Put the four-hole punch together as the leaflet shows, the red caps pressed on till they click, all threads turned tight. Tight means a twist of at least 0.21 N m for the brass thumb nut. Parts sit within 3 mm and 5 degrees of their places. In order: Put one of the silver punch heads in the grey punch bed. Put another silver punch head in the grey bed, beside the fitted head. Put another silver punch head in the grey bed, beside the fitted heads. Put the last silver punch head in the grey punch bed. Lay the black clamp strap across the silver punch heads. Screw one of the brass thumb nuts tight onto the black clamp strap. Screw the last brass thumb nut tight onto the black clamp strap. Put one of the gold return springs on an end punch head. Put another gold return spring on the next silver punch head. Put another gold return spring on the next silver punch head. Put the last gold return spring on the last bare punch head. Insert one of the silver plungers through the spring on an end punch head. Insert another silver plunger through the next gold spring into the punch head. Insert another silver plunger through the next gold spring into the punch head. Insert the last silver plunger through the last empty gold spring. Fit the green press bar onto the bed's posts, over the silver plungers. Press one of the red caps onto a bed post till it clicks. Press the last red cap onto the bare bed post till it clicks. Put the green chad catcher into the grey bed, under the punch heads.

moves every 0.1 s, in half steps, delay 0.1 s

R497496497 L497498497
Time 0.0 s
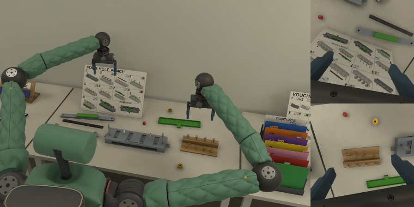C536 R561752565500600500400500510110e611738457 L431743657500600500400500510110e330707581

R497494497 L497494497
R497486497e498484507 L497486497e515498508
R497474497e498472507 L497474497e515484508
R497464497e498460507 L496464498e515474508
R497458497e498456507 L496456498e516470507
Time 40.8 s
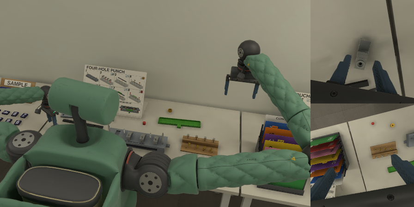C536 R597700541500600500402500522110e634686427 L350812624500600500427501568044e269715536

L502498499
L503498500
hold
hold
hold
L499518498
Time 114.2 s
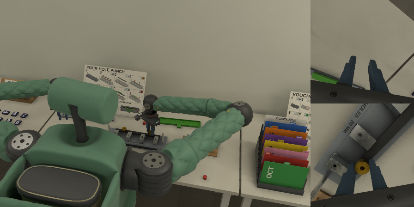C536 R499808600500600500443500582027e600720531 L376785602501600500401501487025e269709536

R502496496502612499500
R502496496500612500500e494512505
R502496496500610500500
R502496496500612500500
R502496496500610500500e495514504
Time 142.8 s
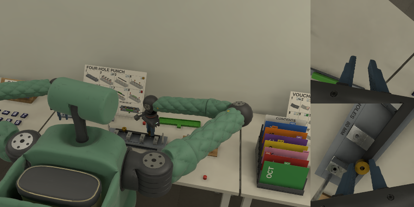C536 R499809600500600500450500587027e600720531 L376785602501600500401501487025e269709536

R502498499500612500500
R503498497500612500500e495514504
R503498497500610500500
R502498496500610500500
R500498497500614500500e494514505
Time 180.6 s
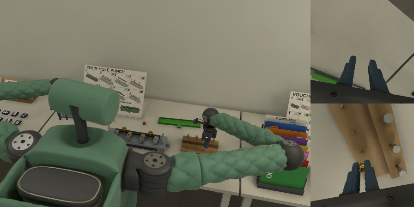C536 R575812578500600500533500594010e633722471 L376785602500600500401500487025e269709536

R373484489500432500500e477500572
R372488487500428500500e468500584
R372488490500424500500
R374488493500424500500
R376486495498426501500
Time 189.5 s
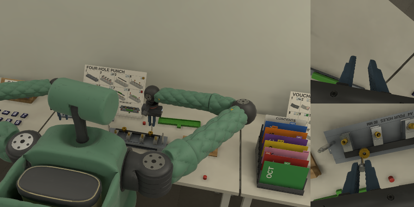C536 R497794601500600500402500521012e600715531 L376785602500600500401501487025e269709536

R372486497e408506577
R370486497e404504572
R375488498
R388492497
R410500495
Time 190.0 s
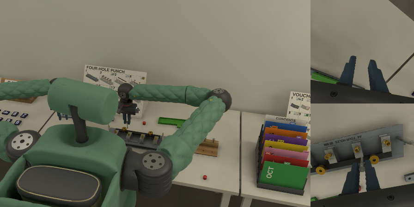C536 R462791602500600500402500521012e576714551 L376785602500600500401501487025e269709536

R444510495
R472516498
R493512498
hold
R500498497
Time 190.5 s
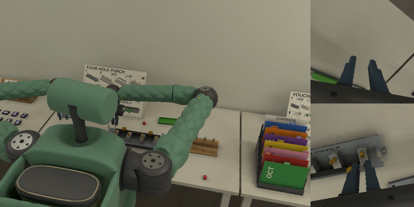C536 R448794602500600500402500521012e565717558 L376785602500600500401501487025e270709537

hold
hold
hold
R503498497
R503498497501502502500
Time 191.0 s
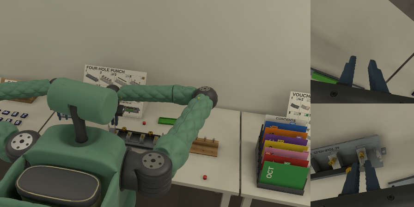C536 R447794602500600500402500521012e564717558 L376785602501600500401501487025e269709536

R503502497
R503504497
R500506497
R500508497
R500508497
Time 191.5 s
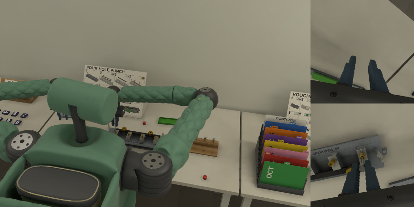C536 R448796602499600501403499522012e565718557 L376785602501600500401501487025e269709536

R502506499500500500500
R502506499
R502508499
R502508499
R502506499
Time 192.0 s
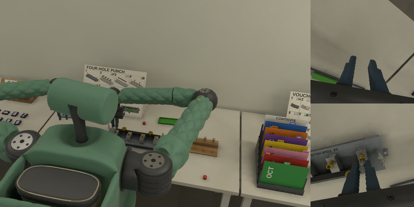C536 R448798602499600500403499522012e565720558 L376785602501600500401501487025e269709536

R502506496
R502508496
R500508497
R502508499
R503508497
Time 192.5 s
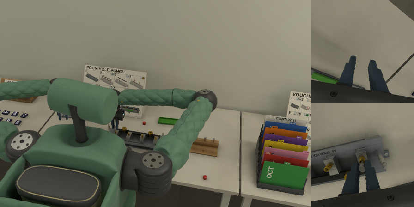C536 R447801602499600500403499522012e564721558 L376785602501600500401501487025e269709536

R502506496
R500506497
R502508499
R502508499
R500506497
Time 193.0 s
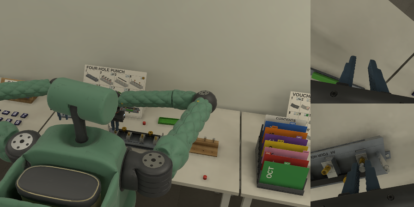C536 R448804602499600500403499522012e564723558 L376785602501600500401501487025e269709536

R500504497
hold
R502494499
hold
hold
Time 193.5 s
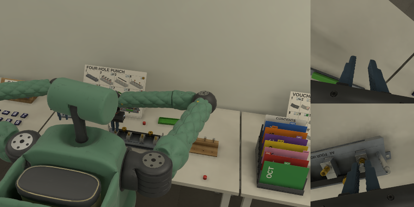C536 R448804602499600500403499522012e564723558 L376785602501600500401501487025e270709537

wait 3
R502498496500500500510
hold
hold
R502496499
hold
hold
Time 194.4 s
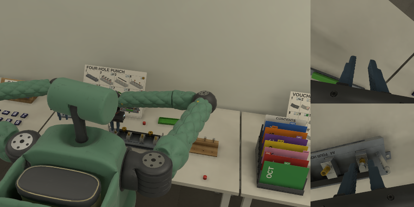C536 R448804602499600500403499522022e564723558 L376785602501600500401501487025e269709536

R505474496
R510450497500500500506
R530434498
R553434498
R586444496
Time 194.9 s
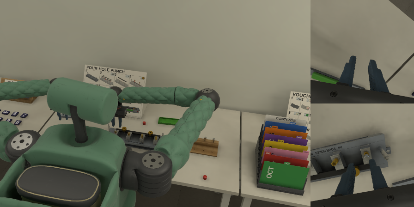C536 R452794602499600500403499522028e567719556 L376785602501600500401501487025e270709536

R613464494
R627484496
R634496498e588498434
R630508496e575500437
R630512496e574504433
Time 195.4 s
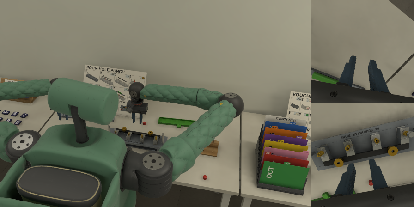C536 R483789601499600501402499522028e590714540 L376785602500600500401501487025e269709536

R631514495
R631514495
R630514496
R634514498e554506431
R630512496e547502435
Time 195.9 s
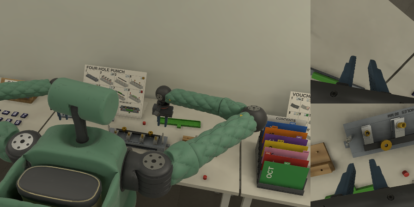C536 R519793599499600500403499522028e611716518 L376785602501600500401501487025e269709536

R631512495499500498500e543504436
R634516495
R628518497
R620522496
R598522496
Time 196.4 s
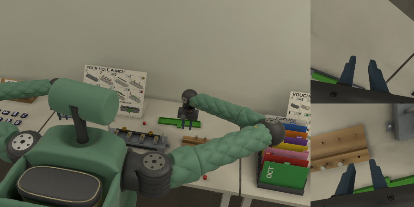C536 R553798598499600500402499522028e623717498 L376785602501600500401501487025e269709536

R564524496e509506482
R534524497
R513514500
hold
hold
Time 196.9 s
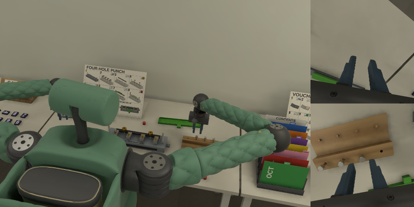C536 R566804598500600500402500522028e627718490 L376785602500600500401500487025e269710536

hold
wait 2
R499498498
hold
R499496498
hold
